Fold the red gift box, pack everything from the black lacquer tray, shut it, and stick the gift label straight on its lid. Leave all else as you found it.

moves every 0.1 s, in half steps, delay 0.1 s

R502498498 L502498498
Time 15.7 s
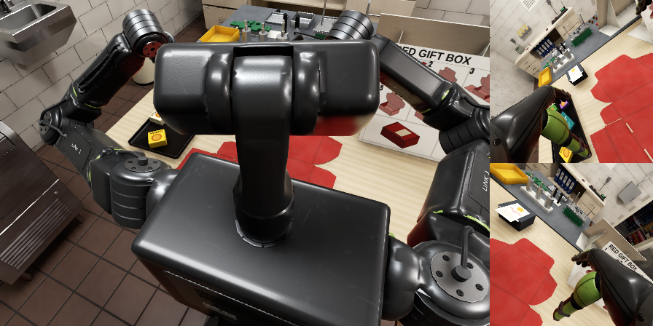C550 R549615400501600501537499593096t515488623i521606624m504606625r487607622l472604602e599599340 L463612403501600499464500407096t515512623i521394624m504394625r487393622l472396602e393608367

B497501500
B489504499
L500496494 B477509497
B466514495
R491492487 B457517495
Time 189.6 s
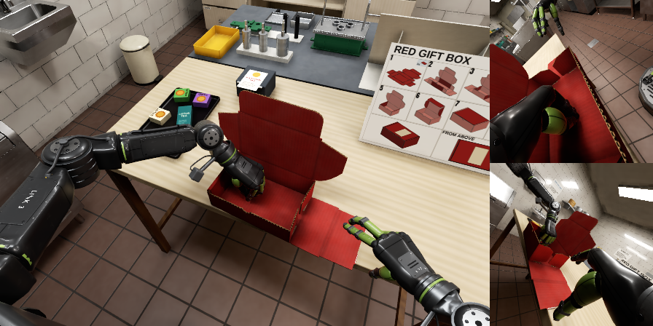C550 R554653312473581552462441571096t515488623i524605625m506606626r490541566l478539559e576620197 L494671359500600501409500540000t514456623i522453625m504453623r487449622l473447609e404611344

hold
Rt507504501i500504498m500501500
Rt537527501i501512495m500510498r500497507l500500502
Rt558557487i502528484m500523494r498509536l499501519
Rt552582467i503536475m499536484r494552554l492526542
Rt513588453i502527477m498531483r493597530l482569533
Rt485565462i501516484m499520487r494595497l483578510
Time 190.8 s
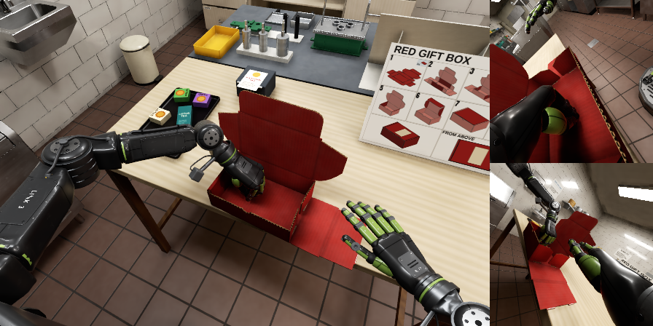C550 R554653312473581552462441572028t559600578i527641600m504644610r483635606l459619589e576620197 L494671359500600501409500540000t514456623i522453625m504453623r487449622l473447609e404611344

Rt476482511i502481513m501424442r506415450l518420474
Rt481488505i501488507r504453439l514444456
Rt489496500i500491504l507483459
Rt498497501m500500493l503500485
Rt500498500r500501497l501501495
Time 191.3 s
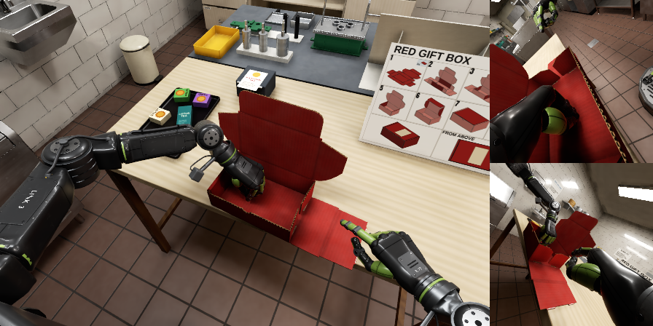C550 R554653312473581552462441572000t533580594i529614620m505540566r490537562l477536561e576620197 L494671359500600501409500540000t514456623i522453625m504453623r487449622l473447609e404611344

R493506485489500494500l501501497
R486516460469500486500r500500499l500500498
R483526444460502481500l500500498
R481536440462506480500
R477556447477510489500
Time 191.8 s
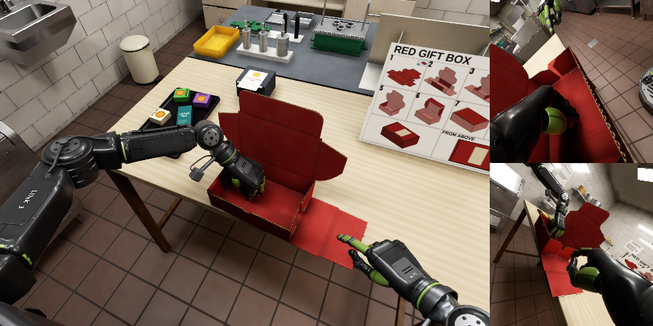C550 R552657304481591537458459581000t533578594i529610621m505540564r490538559l478537555e577610195 L494671359500600501409500540000t513456623i522453625m504453623r487449622l473447609e404611344

R476578454499516498500
R478576466509518505500
R487550482509512505500
R494528496508508503500
R496524500507506501500
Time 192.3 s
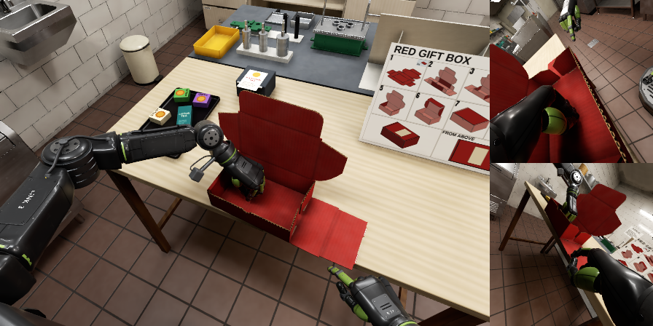C550 R548674293487593534468464587000t533578594i529610621m505540564r490537559l478537554e577605191 L494671359500600501409500540000t513456623i522453625m504453623r487449622l473447609e404611344

R497526497507506501500e494528492 Le500510496
R498528496507506501500e486540484
R498530496508508503500e480552476
R503536507513512505500
R508546518518514505500 L496520495
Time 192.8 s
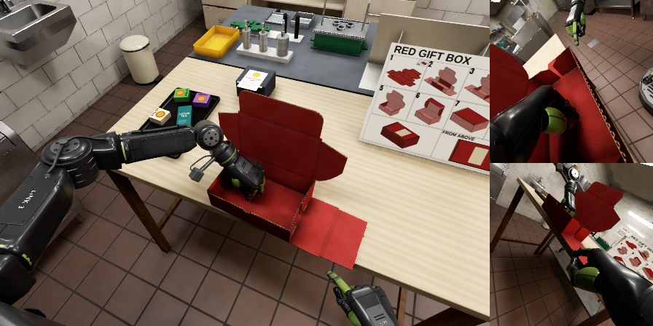C550 R547681293488590541474457586000t533578594i529610621m505540564r490537559l478537554e574614188 L494671359500600501409500540000t513456623i522453625m504453623r487449622l473447609e404611344

R515524533512510503500
R521492545
R518466538497498497500
R507454519495496498500
R501448506495496498500
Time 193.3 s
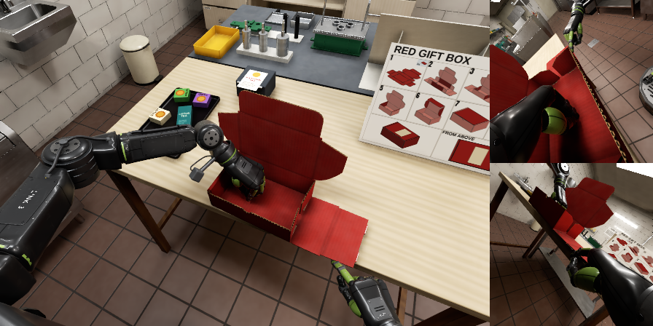C550 R551684302489587549480450584000t533578594i529609622m505540564r490537559l478537554e571625190 L494671359500600501409500540000t513456623i521453625m504453623r487449622l473447609e404611344

R501446513495492498500
R506438528495484498500i499502500
R508434540496476500500i498503499
R505440544498472501500i498504499
R499448545501470502500
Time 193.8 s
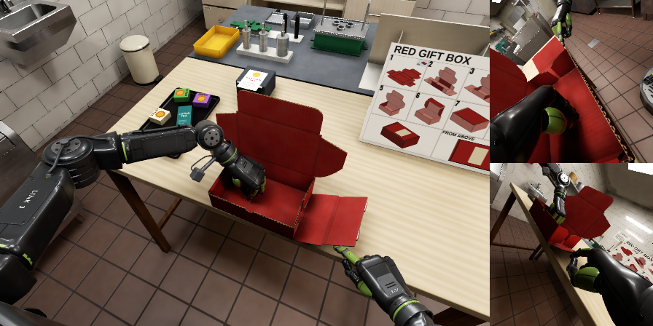C550 R552669307485589543469454583000t533578594i530607622m505540564r490537559l478537554e577612197 L495671359501600501408500540000t513456623i521453625m504453623r487449622l473447609e404611344

R496454548501466502500i498505498
R492460550501462502500
R490462549501462502500
R485466549502462504500i500503499
R478470552502462504500
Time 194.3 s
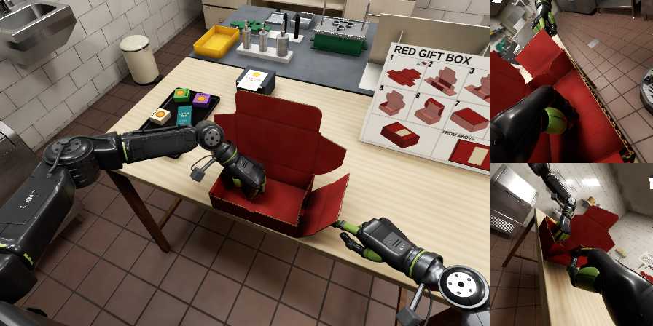C550 R551658319471589536444453569000t533578594i527610621m505540564r490537559l478537554e578623212 L495671359501600501409500540000t513456623i521453625m504453623r487449622l473447609e404611344

R472474555502462504500i501502499
R471476555503464503500
R477482541503474503500
R486490517501488502500
Ri501501500
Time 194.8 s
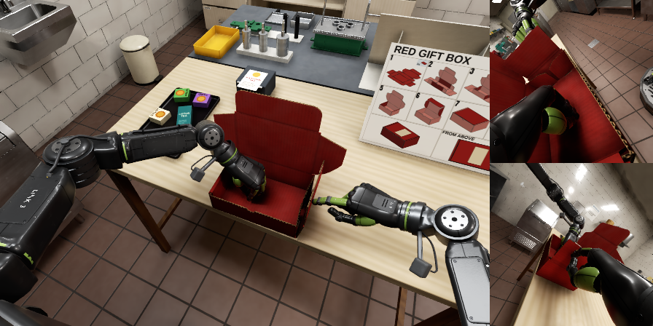C550 R545651332458587527427450546000t533578594i528611621m505540564r490537559l478537554e574629238 L495671359501600500409500540000t513455623i522453625m504453623r487449622l473447609e404611344

hold
hold
R498500501
Ri500498500
Rt499492510i498498501m500499506r500500501
Rt496469526i496497502m500503529r500496514l501497506
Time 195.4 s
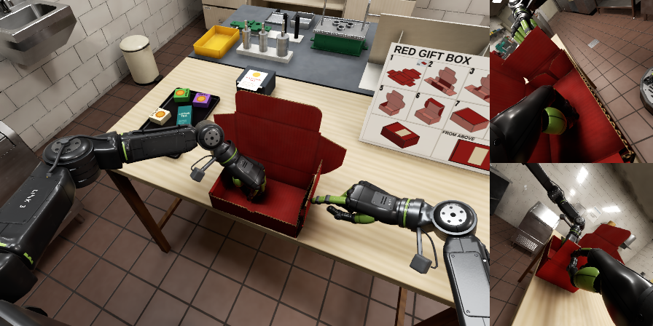C550 R545651332457586526426450545000t533578594i529610621m505540564r490537559l478537554e573629239 L495671359501600501409500540000t513455623i522453625m504453623r487449622l473447609e404611344

Rt491440531i495494503m499530554r498512549l501499530
Rt487427521i494496502m499553553r497545562l498524551
Rt486438506i497496502m499562533r497572546l492563543
Rt490462497i497498501l493564521
Ri498501500m500521500l497545498
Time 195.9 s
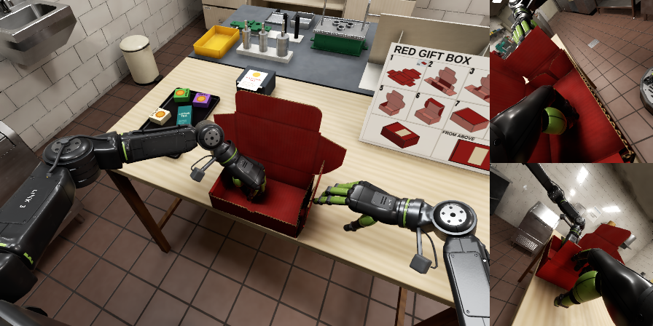C550 R545651332457586526426450545086t519498626i523604625m504594626r487588624l474574610e573629239 L495671359501600501409500540000t513455623i522453625m504453623r487449622l473447609e404611344

Ri498503499r500510498l500515495
Rl500507496
Ri499503499m500501500
Rl500503498
R492498502501498497500t499510501i500491501m500489500r500489500l501493504
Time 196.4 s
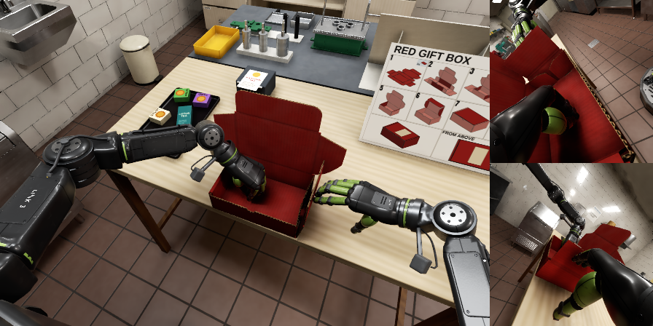C550 R545651332457586526426450545096t516488623i520605624m504606625r487606622l472604602e573629239 L495671359501600501409500540000t513455623i522453625m504453623r487449622l473447609e404611344

R480500509506496495500t499511501i501489501m500488500r500488500
R470500516508494494500t500514501i501486501m500488500r500488500
R469496519504494494500t500512500i501489500m500488500r500488500l500491504
R470494521500494496500t500512500i500489500m500488500r500488500l500489503
R470496521498492496500t500512500i500489500m500488500r500488500l500489502
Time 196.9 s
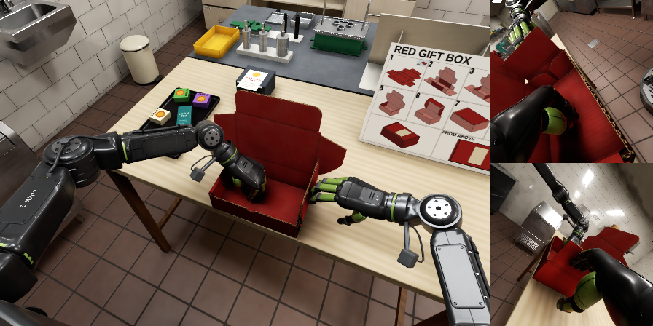C550 R540651336460587528422451540069t515505625i521588626m504589625r487590622l472593608e572630242 L495671359501600501409500540000t513455623i522453625m504453623r487449622l473447609e404611344

R467500520497492495500t500511500i500489500m500488500r500488500l500487500
R467502520497492493500t500510500i500489500m500489500r500489500l500489500e491490533
R469506519496492491500t500508500i500495500m500495500r500495500l500495500
R469508519495492489500t500502500i500498500m500497500r500496500l500496500
R468514517494494487500t500499500i500501500m500501500
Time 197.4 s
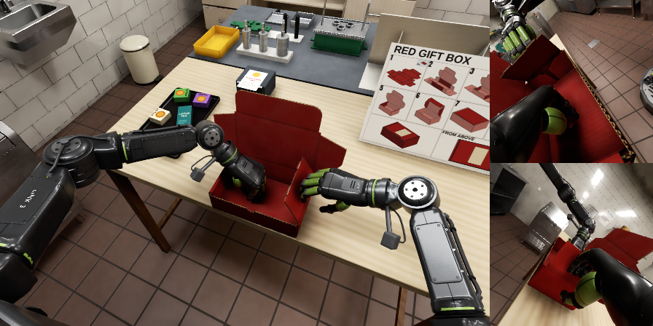C550 R533651341463590523417457535037t515520625i521570625m504573625r487574622l473577609e570628250 L495671359501600501409500540000t513455623i521453625m504453623r487449622l473447609e404611344

R466520518493498485500t500503499i500500501m500498500
R470522516493500485500t501508498i500499500m500497499
R473524513492502484500t501511498i500499500
R478524510492502482500t500499501i500506501m500501501
R481522507493502479500i500507501
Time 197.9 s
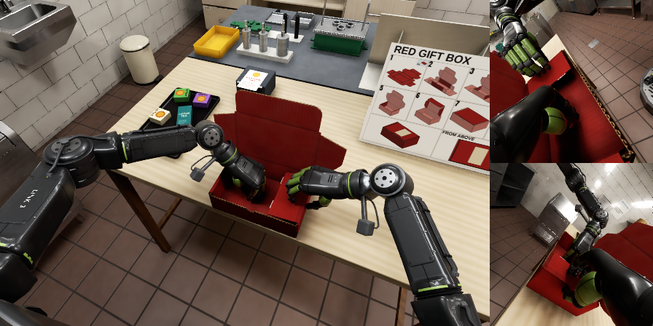C550 R526656344475595516412470537028t516525623i521567624m504570624r487573622l472575609e567627257 L495671359501600501408500540000t513455623i522453625m504453624r487449622l473447609e404611344

R480530505491500476500t499496501i500508502
R483532506488500475500
R486534504486502475500i500500501
R491530500490502478500t500504500i500498500
R493524499492500482500t500506499i500497499
